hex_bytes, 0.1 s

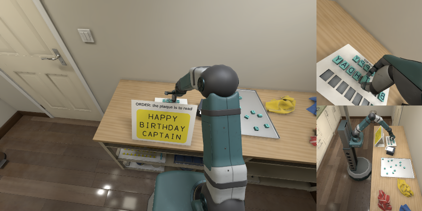R 108 694 597, -8 97 -21, 4 22 98, 10, tips 15 29 124, 15 63 125, 6 45 63. Base. Camera 747, 0 77 64, 100 0 0

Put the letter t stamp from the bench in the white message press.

7FD80582A80380780AFFF800800800800800800800800800800800800
